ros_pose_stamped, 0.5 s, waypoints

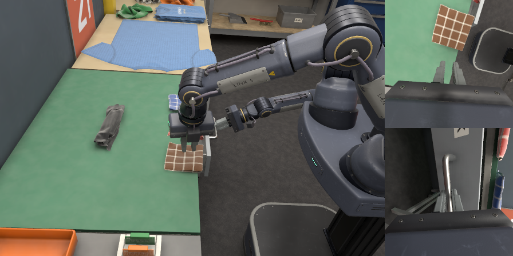R 444 -308 650, 89 13 -43, 44 0 90, 12. L 569 90 882, -1 -21 -98, -99 -16 4, 16. Base. Camera 607 726 1443, -5 -79 -61, -100 1 7
right_pose: {position: {x: 0.4436, y: -0.3078, z: 0.6505}, orientation: {x: 0.573, y: 0.624, z: 0.412, w: 0.335}}
right_gripper: {position: 0.0118}
left_pose: {position: {x: 0.5693, y: 0.0903, z: 0.8819}, orientation: {x: 0.758, y: -0.644, z: 0.065, w: 0.081}}
left_gripper: {position: 0.0162}
base: {forward: 0.0000, left: 0.0000, turn_left: 0.000}

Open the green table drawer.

right_pose: {position: {x: 0.4422, y: -0.3069, z: 0.6497}, orientation: {x: 0.576, y: 0.622, z: 0.414, w: 0.332}}
right_gripper: {position: 0.0000}
left_pose: {position: {x: 0.5691, y: 0.0903, z: 0.8821}, orientation: {x: 0.758, y: -0.644, z: 0.065, w: 0.081}}
base: {forward: -0.0330, left: 0.0000, turn_left: 0.000}
